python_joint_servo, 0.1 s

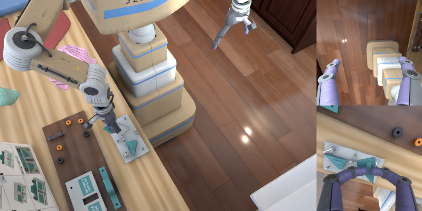R joints 101 45 -124 105 -62 0 -48, 370 -334 792, 0 1 -100, -96 -28 0, 5, tips 0 -12 129, 0 9 130. L joints 128 25 -115 115 -69 26 -93, 357 200 972, 0 0 -100, 0 -100 0, 126, tips 0 75 146, 0 -74 147. Torso joints 459. Base. Camera 885 -406 1778, -44 24 -86, 50 87 -1
right.servo_j([1.765, 0.781, -2.162, 1.826, -1.077, -0.003, -0.843])
right.gripper.move(0.005)
right.move_thumb(0.000, -0.012, 0.129)
right.move_index(0.000, 0.009, 0.130)
left.servo_j([2.232, 0.438, -2.009, 1.999, -1.197, 0.451, -1.620])
left.gripper.move(0.126)
left.move_thumb(0.000, 0.075, 0.146)
left.move_index(0.000, -0.074, 0.147)
torso.move(0.459)
base.move(0.000, 0.000, 0.000)

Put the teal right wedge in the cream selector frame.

right.servo_j([1.778, 0.731, -2.172, 1.848, -1.067, 0.001, -1.100])
right.gripper.move(0.000)
right.move_thumb(0.000, -0.008, 0.127)
right.move_index(0.000, 0.004, 0.127)
